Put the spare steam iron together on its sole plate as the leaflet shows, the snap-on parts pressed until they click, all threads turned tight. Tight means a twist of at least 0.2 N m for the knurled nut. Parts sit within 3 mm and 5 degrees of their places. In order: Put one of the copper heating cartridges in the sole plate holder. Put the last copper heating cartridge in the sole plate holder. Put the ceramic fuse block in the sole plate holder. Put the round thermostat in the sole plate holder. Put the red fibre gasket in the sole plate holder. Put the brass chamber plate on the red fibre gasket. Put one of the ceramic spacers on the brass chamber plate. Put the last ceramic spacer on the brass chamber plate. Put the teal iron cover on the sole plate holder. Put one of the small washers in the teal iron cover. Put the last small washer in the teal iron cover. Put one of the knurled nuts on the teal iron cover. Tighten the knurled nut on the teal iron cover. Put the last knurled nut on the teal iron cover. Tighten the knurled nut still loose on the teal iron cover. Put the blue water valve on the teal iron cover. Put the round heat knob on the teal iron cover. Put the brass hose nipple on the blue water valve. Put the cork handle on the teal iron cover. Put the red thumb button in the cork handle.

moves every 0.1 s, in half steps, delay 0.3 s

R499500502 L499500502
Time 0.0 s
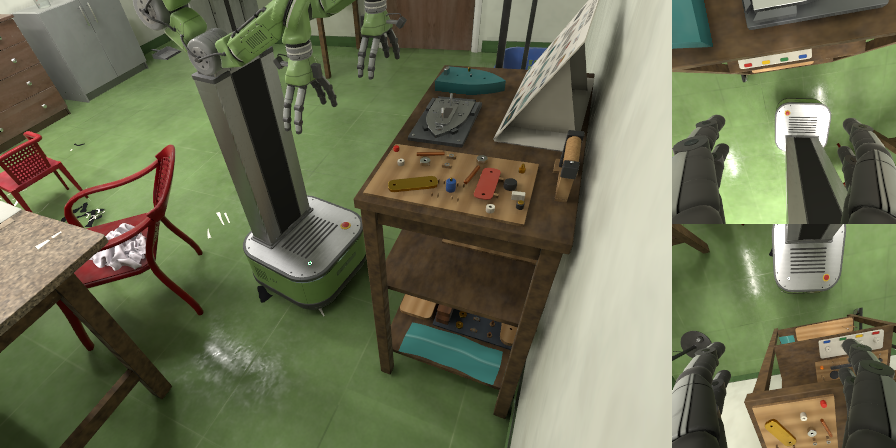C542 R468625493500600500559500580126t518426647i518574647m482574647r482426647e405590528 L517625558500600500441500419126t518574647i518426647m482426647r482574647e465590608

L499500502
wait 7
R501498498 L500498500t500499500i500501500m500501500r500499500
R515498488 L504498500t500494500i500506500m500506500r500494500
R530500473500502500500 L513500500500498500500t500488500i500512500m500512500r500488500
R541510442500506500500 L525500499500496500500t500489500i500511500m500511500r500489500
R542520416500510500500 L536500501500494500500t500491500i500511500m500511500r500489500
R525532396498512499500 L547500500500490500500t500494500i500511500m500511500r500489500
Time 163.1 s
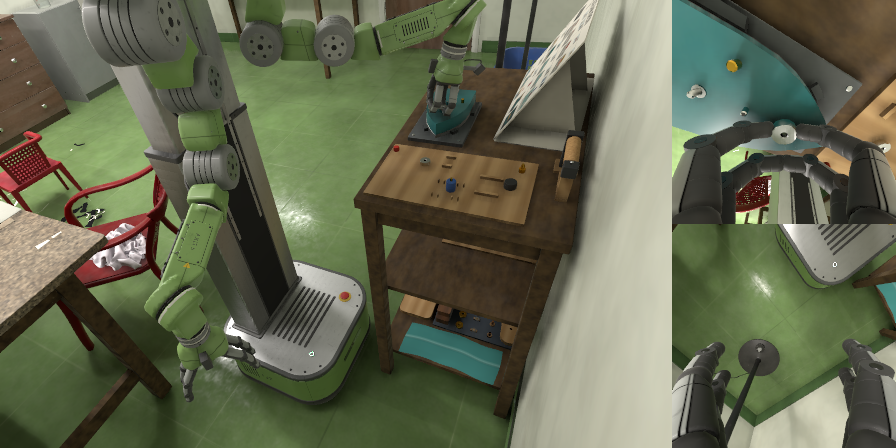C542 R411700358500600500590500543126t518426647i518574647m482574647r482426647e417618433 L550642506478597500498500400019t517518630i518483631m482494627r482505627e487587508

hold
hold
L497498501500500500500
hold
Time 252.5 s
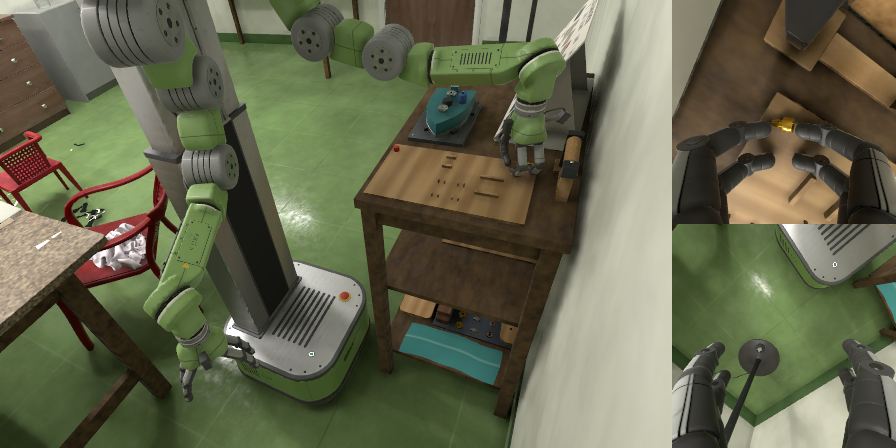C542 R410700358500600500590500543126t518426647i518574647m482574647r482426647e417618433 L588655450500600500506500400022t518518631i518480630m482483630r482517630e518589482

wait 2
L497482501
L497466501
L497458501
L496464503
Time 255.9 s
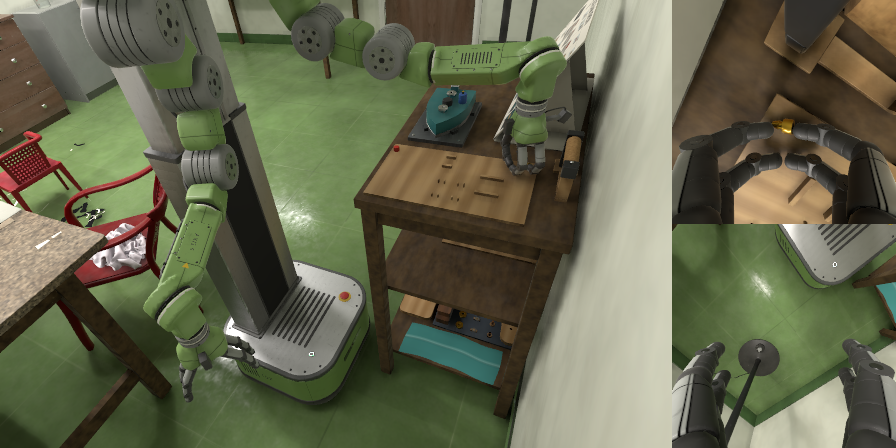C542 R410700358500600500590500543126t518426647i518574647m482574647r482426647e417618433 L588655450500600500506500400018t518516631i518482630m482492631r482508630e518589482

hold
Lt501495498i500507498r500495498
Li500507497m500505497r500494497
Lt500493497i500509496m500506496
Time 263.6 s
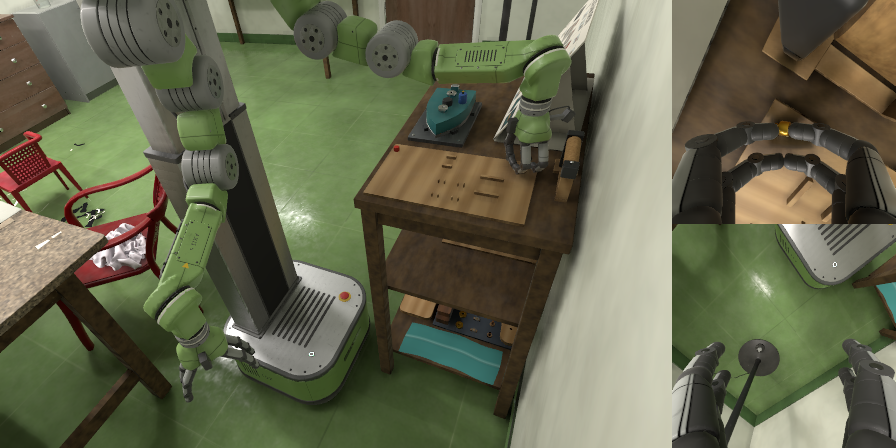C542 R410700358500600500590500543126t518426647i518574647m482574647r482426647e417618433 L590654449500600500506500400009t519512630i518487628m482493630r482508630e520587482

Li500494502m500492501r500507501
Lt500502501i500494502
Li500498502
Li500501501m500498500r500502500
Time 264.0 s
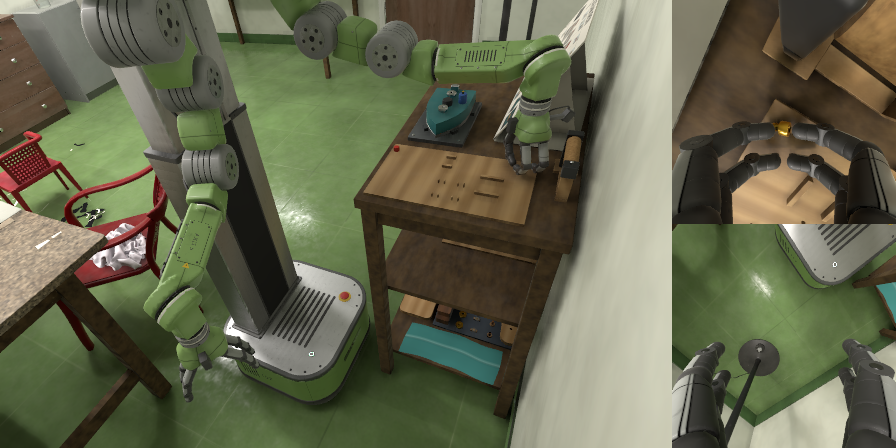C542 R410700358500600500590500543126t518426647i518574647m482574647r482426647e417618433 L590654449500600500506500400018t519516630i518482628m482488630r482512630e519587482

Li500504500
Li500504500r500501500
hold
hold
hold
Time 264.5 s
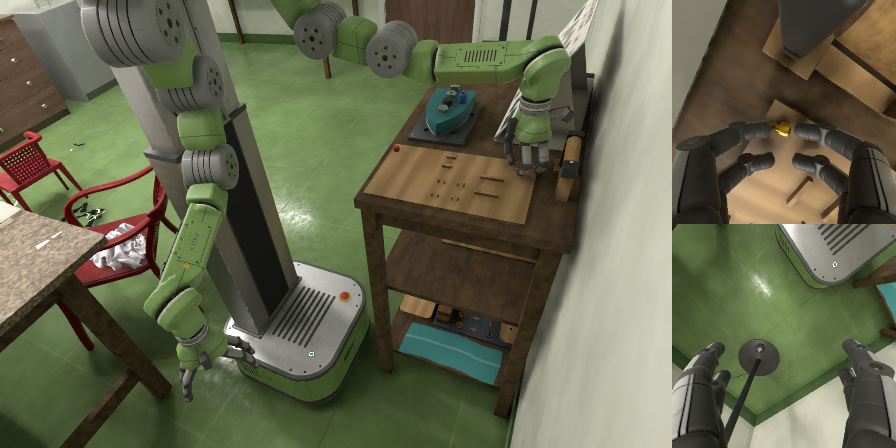C542 R410700358500600500590500543126t518426647i518574647m482574647r482426647e417618433 L590654449500600500506500400021t519517631i518480630m482483631r482517630e519587482

hold
L497486501
L496474500
L496466500
L495468502
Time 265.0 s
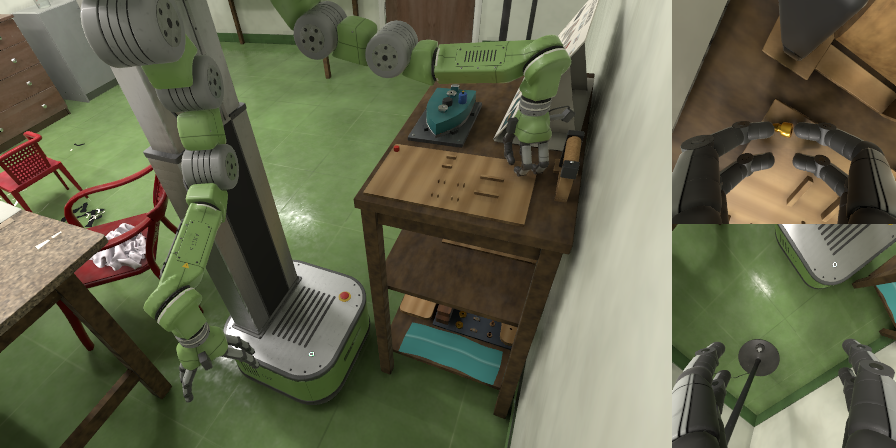C542 R410700358500600500590500543126t518426647i518574647m482574647r482426647e417618433 L590654449500600500506500400019t519517631i518482630m482483630r482517630e519587482

L497478501
L499492502
hold
hold
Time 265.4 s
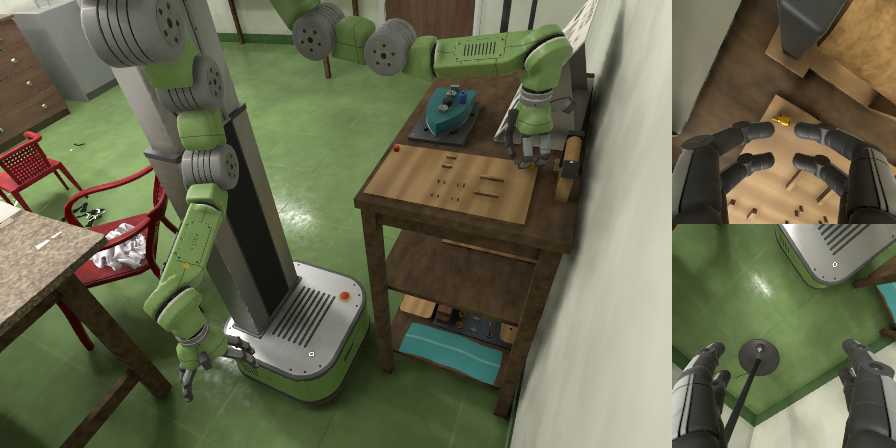C542 R410700358500600500590500543126t518426647i518574647m482574647r482426647e417618433 L589648449500600500506500400019t519517631i518483630m482483630r482517630e519586482

L497504501500502500500
L497512501
L497522501
L499530502
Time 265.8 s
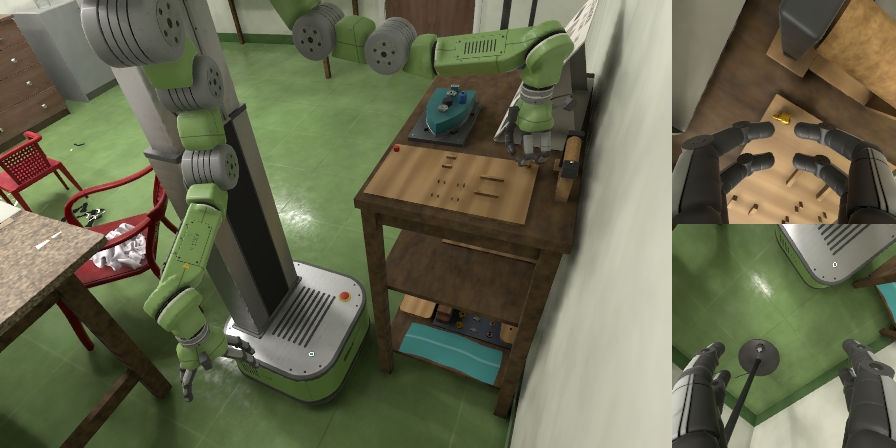C542 R410700358500600500590500543126t518426647i518574647m482574647r482426647e417618433 L589647449500600500506500400019t519517631i518483630m482483630r482517630e519585482

L499528502
L499522502
L499510502
hold
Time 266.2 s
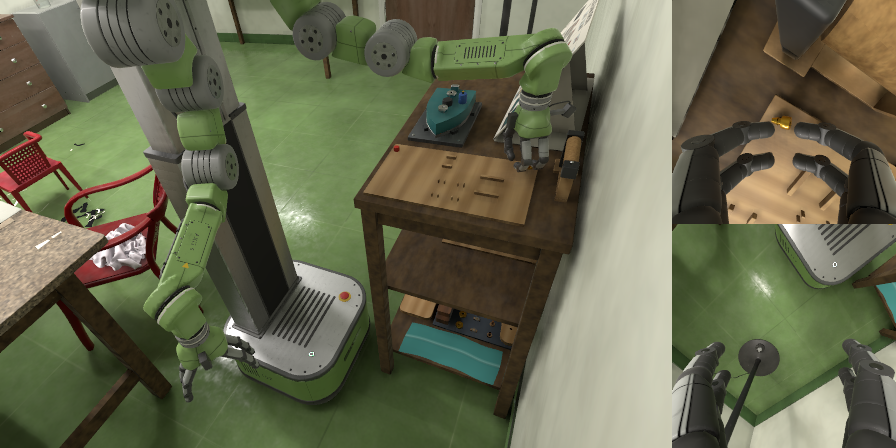C542 R410700358500600500590500543126t518426647i518574647m482574647r482426647e417618433 L589652449500600500505500400019t519517631i518483630m482483630r482517630e519587482

Li500499502
hold
Lt500498500i500498502m500503500r500497500
L497504501t500495500m500505500r500495500
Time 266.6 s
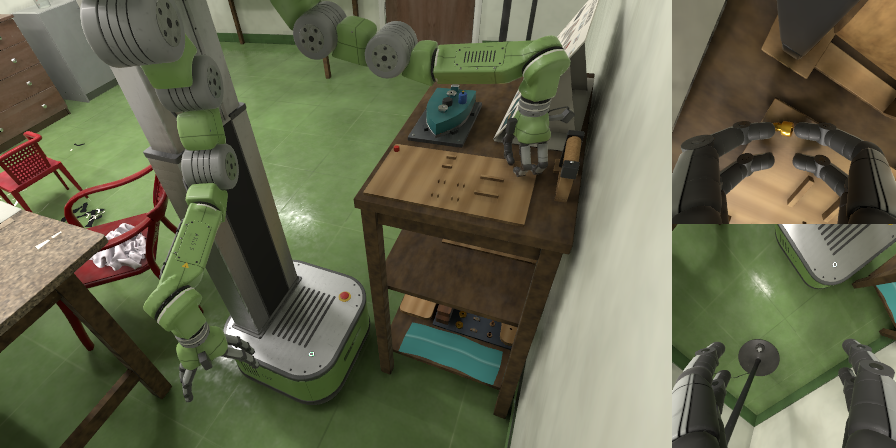C542 R410700358500600500590500543126t518426647i518574647m482574647r482426647e417618433 L589654449500600500506500400018t519517631i518483629m482483630r482517630e519588482

Li500499501
Lt500496500m500505500r500495500
Lt500501500i500499501m500505500r500495500
Lm500505500r500495500
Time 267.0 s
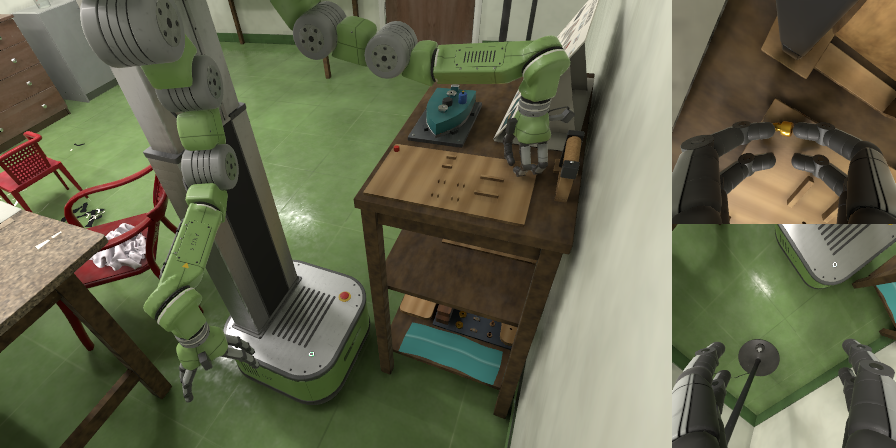C542 R410700358500600500590500543126t518426647i518574647m482574647r482426647e417618433 L589654449500600500506500400016t519515631i518483629m482485631r482515630e519588482

Li500499501m500505500r500495500
Lm500505500r500495500
Lt500498499i500501501m500502499r500498499
Lt500496498i500503500m500504497r500496497
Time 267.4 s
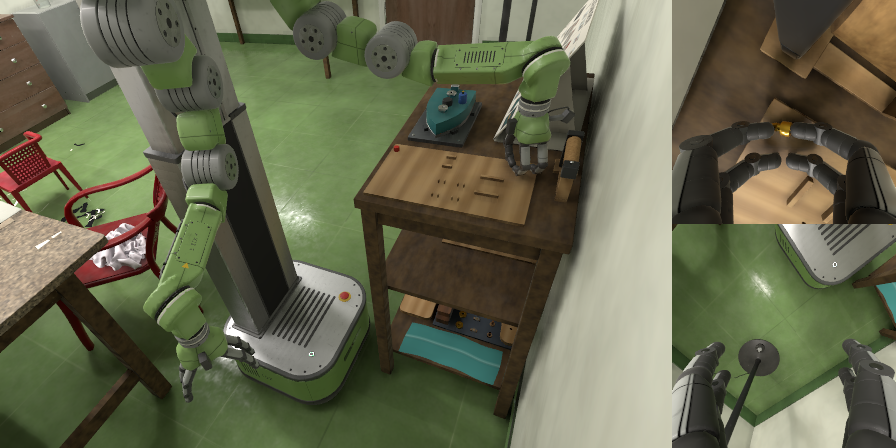C542 R410700358500600500590500543126t518426647i518574647m482574647r482426647e417618433 L589654449500600500506500400016t519514631i518482629m482491631r482509631e519588481

hold
hold
Lr500497498
hold
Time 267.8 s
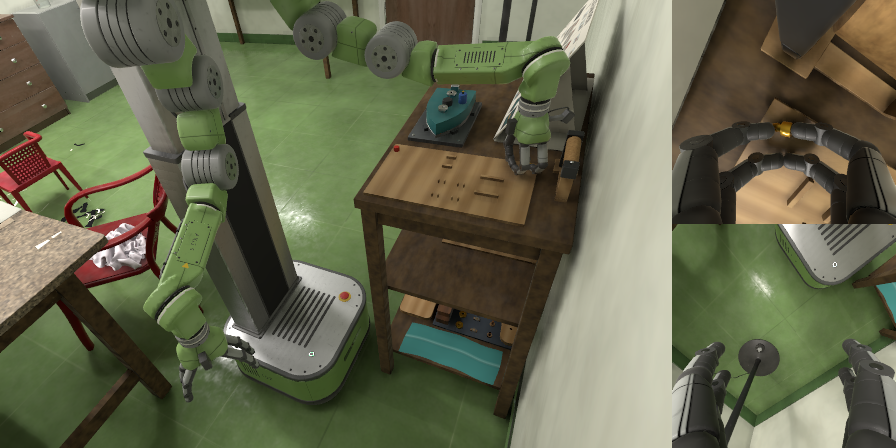C542 R410700358500600500590500543126t518426647i518574647m482574647r482426647e417618433 L589654449500600500506500400015t519514631i518483629m482494630r482507630e519588482

hold
L494486503499498502500
L486470509499494502500
L467456528500480500500t500497499i500504500m500505498r500495498
L443450549502462501500t500497499i500504499m500506497r500494497
L432452566502452501500t500499502i500500502m500501501r500499501
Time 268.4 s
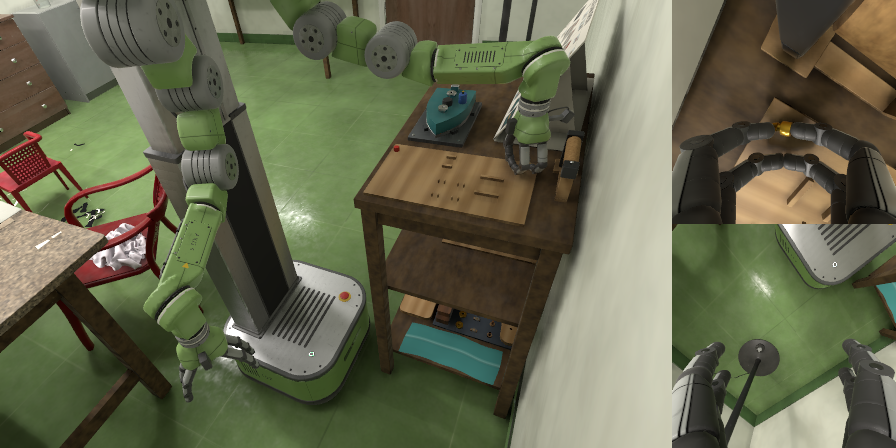C542 R410700358500600500590500543126t518426647i518574647m482574647r482426647e417618433 L589654449500600500506500400012t519512630i518484629m482494630r482506630e519588482

L454470550501468503500t500497502i500502502m500502501r500498501
L483490520501488503500t500497501i500503502
L499500502t500495500
Li500505500
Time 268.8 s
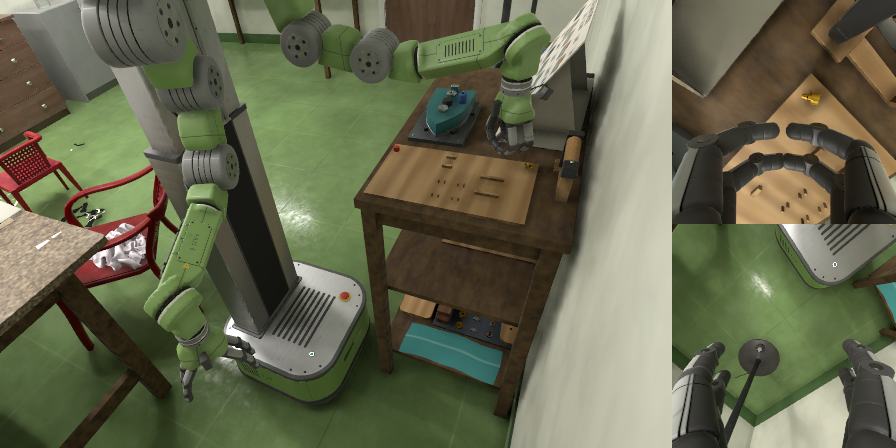C542 R410700358500600500590500543126t518426647i518574647m482574647r482426647e417618433 L579644458501600500529499404005t519509629i518488629m482494630r482506630e508592488

Li500505500
Li500505500
Li500502499m500504498r500496498
L502498501498492499500t500501499i500500498m500501498r500499498
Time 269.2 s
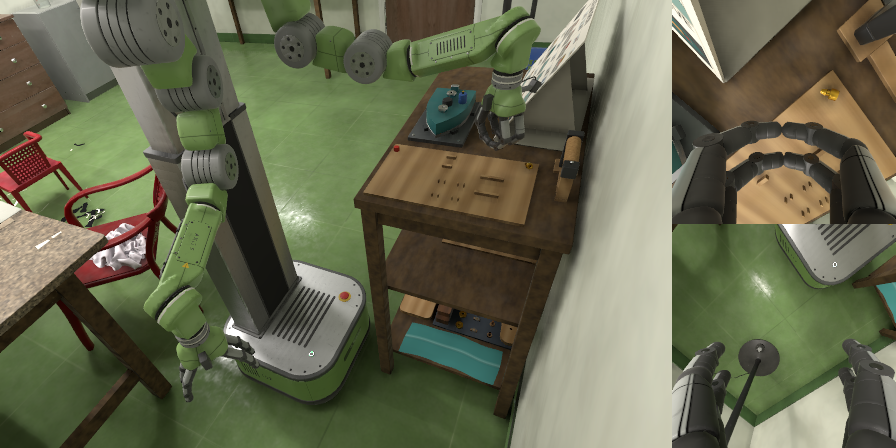C542 R411700358500600500590500543126t518426647i518574647m482574647r482426647e417618433 L577643460500600500534500406000t519505630i518490631m482494632r482507632e507593489

L508500497496480498500t500507500i500495499m500495499r500505499
L517500493495462497500t500512501i500491499m500490499r500510499
L525500491493444496500t500511500i500491500m500489500r500511500
L529500488492430494500
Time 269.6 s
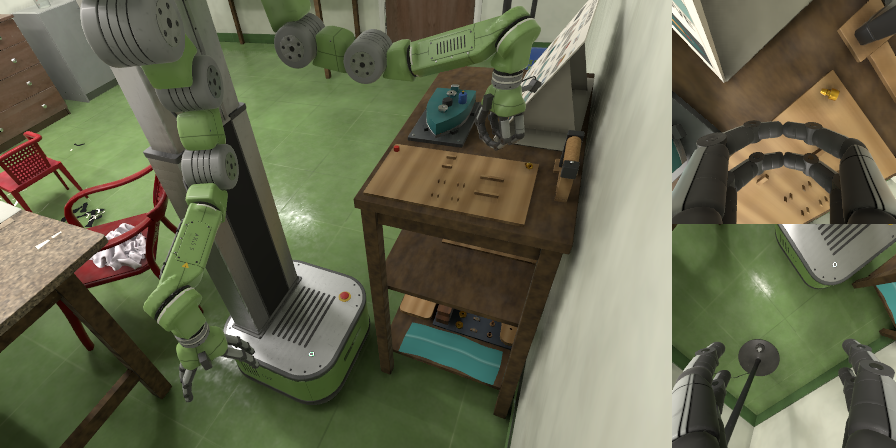C542 R410700358500600500590500543126t518426647i518574647m482574647r482426647e417618433 L577643460500600500536500407000t519505631i518492631m482494632r482506632e507593489

L531500489493422492500m500496500
L532500487494420490500r500501500
L532502485494420490500
L530506486497424489500
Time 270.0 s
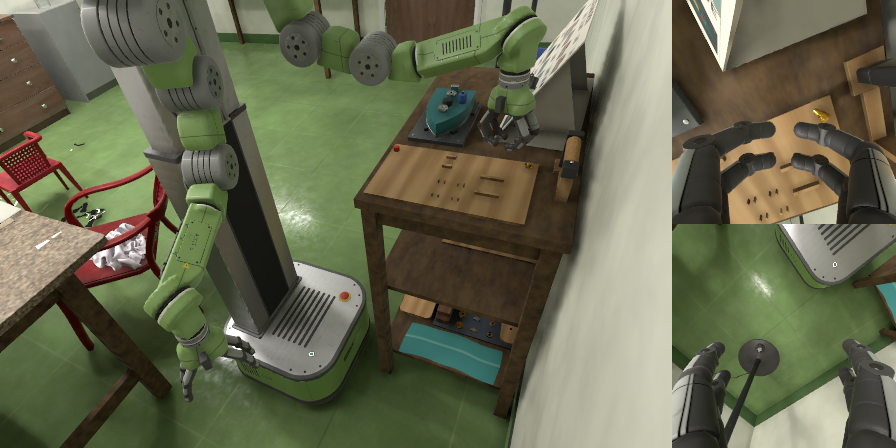C542 R410700358500600500590500544126t518426647i518574647m482574647r482426647e417618433 L583643458503600496568495427019t519517631i518483630m482483631r482517631e510594489

L527510487497428489500
L519512490498442490500
L510512494499460493500
L505508498500478496500
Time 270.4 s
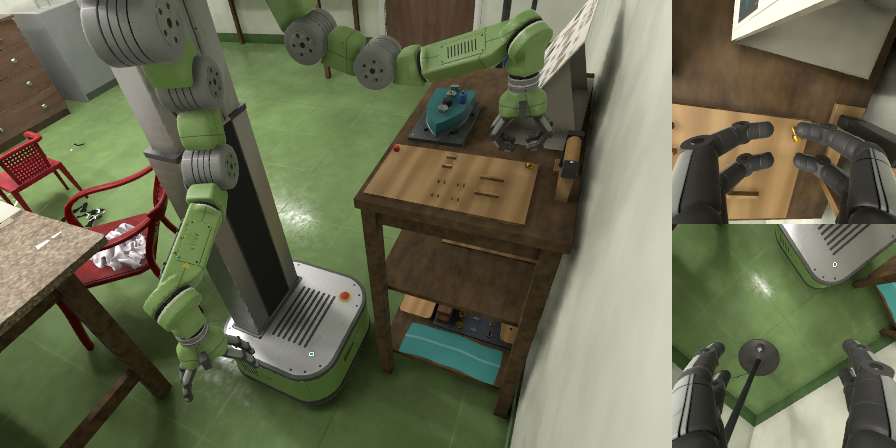C542 R410700358500600500590500543126t518426647i518574647m482574647r482426647e417618433 L590644455512599497596488476020t519518631i518482631m482482631r482518631e512596487

hold
hold
hold
L497504501
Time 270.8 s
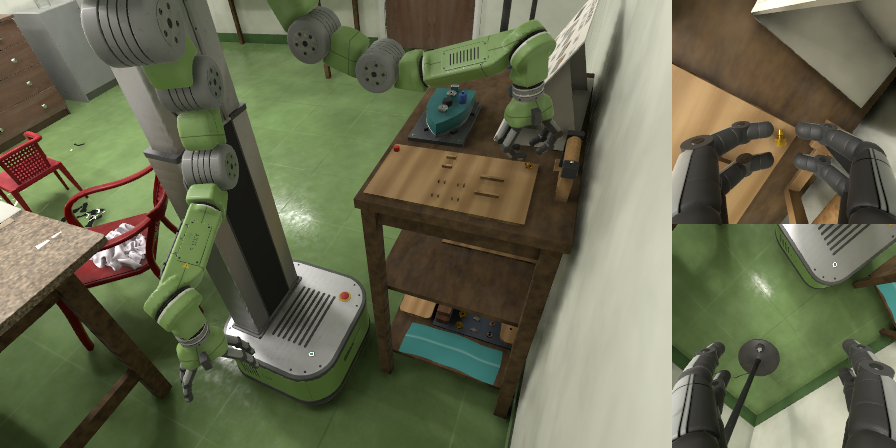C542 R410700358500600500590500543126t518426647i518574647m482574647r482426647e417618433 L593647453517598501598483508020t519518631i518482631m482482631r482518631e513597485

L496508503
L498514504
L498520504500498500500
L499524502
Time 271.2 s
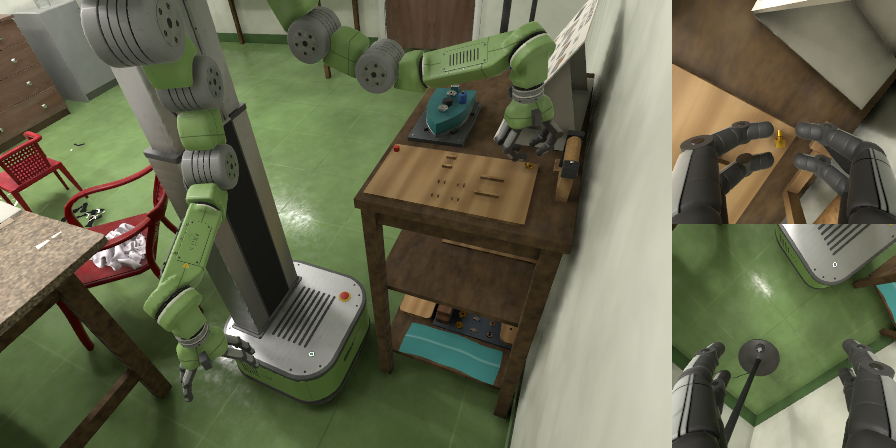C542 R410700358500600500590500543126t518426647i518574647m482574647r482426647e417618433 L593648454518598501598482508020t519518631i518482631m482482631r482518631e513597485

L497524501
L499518502
L497512501
L499504502
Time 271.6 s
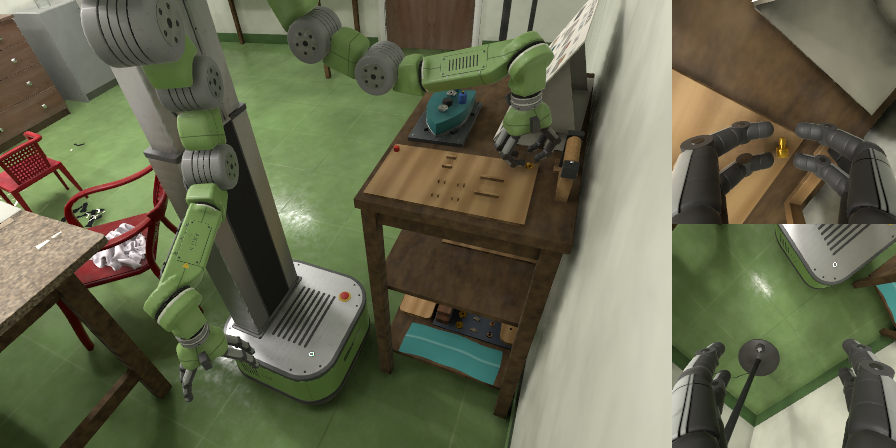C542 R410700358500600500590500543126t518426647i518574647m482574647r482426647e417618433 L594652454517598502598483509020t519518631i518482631m482482631r482518631e513598485

hold
hold
hold
Lt500494500i500505500m500505500r500495500
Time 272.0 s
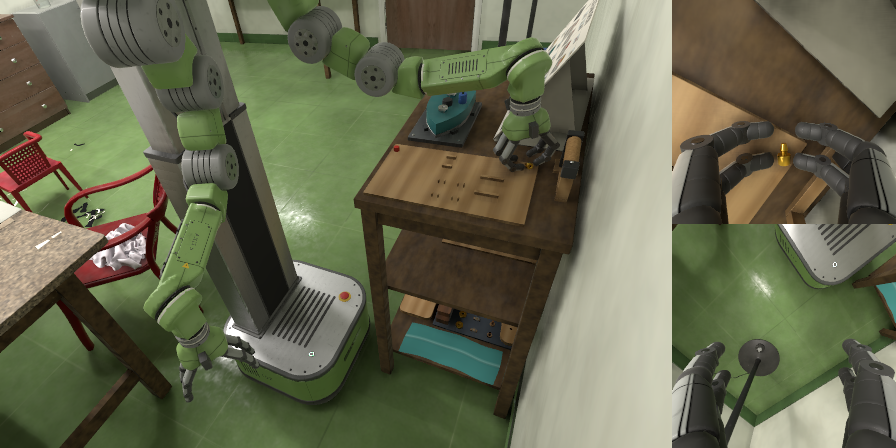C542 R410700358500600500590500543126t518426647i518574647m482574647r482426647e417618433 L593655454517598502598483509020t519518631i518482631m482482631r482518631e512599485

hold
Li500505500m500505500r500495500
Lt500497500i500505500m500505500r500495500
L497500501t500497500i500505500m500501500r500499500
Lt500497500i500505500r500500499
Lt500497500i500505500m500500499
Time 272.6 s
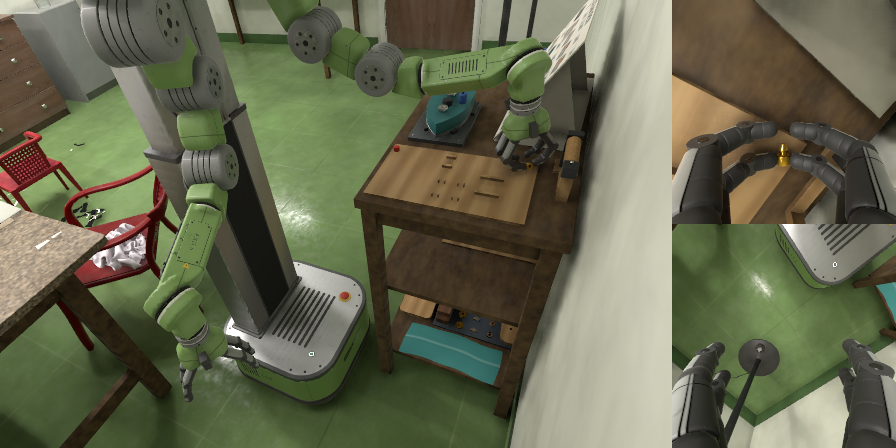C542 R410700358500600500590500543126t518426647i518574647m482574647r482426647e417618433 L594655454517598502598482509010t519513631i518486631m482486631r482514631e512599485

Lt500496500i500505500
Lt500496500i500504500
Lt500496500
Lt500500498i500503497m500504498r500496498
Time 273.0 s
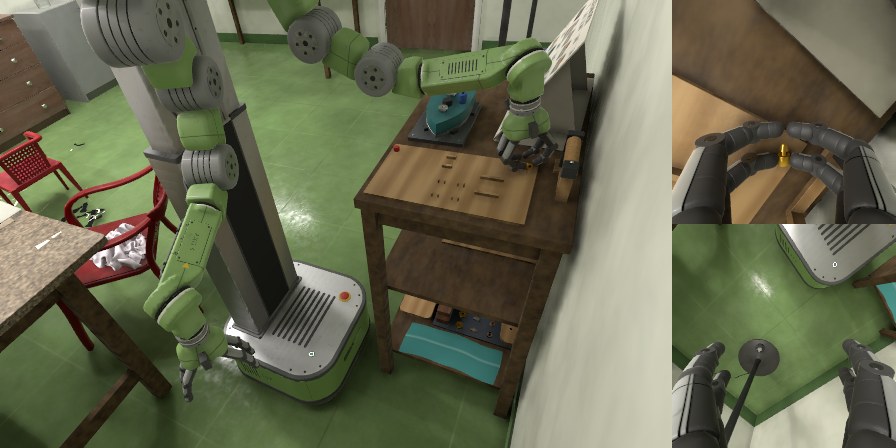C542 R410700358500600500590500543126t518426647i518574647m482574647r482426647e417618433 L593655454518598502598482509001t519509631i518492631m482487631r482514631e512599485

Lt500500498
Lt500499498i500505497m500505498r500495498
Lm500504499
Lr500496499
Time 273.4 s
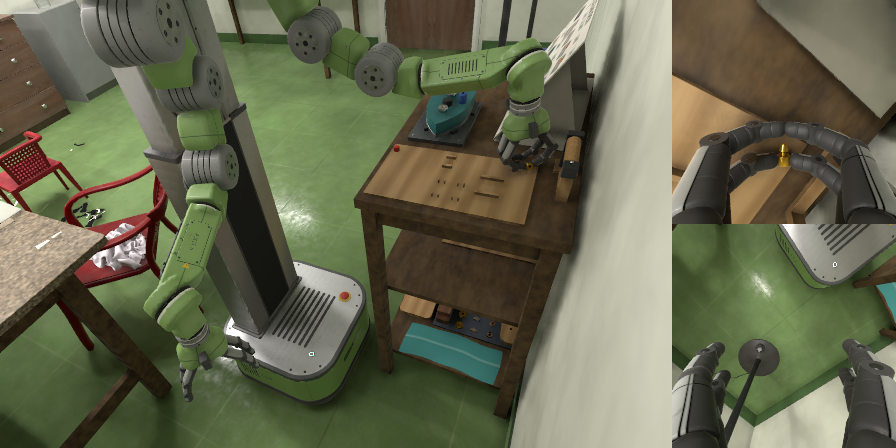C542 R410700358500600500590500543126t518426647i518574647m482574647r482426647e417618433 L593655454517598502598482509000t519508630i518495630m482487630r482514630e512599485

hold
hold
hold
L499482502
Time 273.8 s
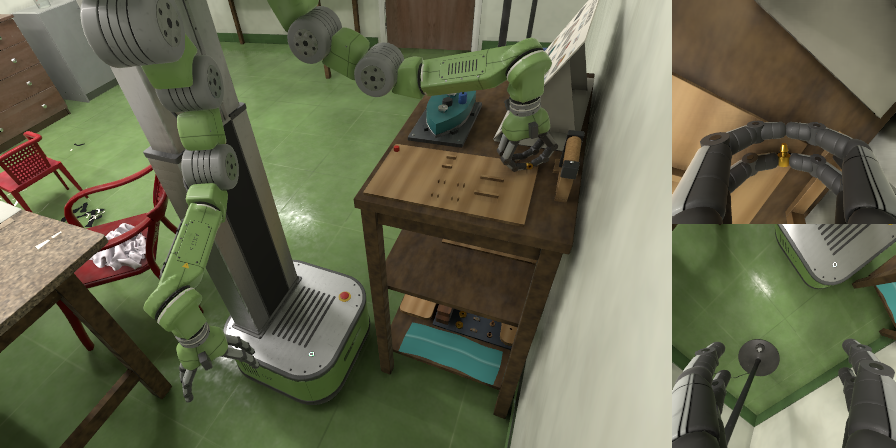C542 R410700358500600500590500543126t518426647i518574647m482574647r482426647e417618433 L593655454517598502598482509000t519508630i518495630m482488631r482513630e512599485

L496466503502502501500i500503498
L487456504510508503500
L472460506519514503500
L464468508525518504500t500499499
